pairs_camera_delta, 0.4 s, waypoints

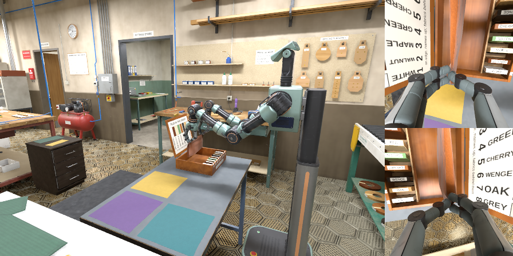R 77 43 1686, -24 95 21, -89 -30 35, 0, tips 0 -5 144, 12 7 147, -12 8 145. L -20 90 1499, -14 90 42, 89 30 -35, 0, tips 0 7 143, 12 -5 145, -12 -5 145. Base. Camera 1458, 0 -97 -24

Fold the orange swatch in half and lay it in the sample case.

R: position x=-1 y=+0 z=+3 rotation rx=-0.1 ry=+0.0 rz=+0.0 thumb thumb_x=+0 thumb_y=+9 thumb_z=-4 index index_x=+0 index_y=-12 index_z=-5 middle middle_x=+0 middle_y=-5 middle_z=-2 | L: position x=-1 y=+0 z=+3 thumb thumb_x=+0 thumb_y=-7 thumb_z=-3 index index_x=+0 index_y=+5 index_z=-2 middle middle_x=+0 middle_y=+7 middle_z=-3 | base forward=+0 left=+0 turn_left=+0.0
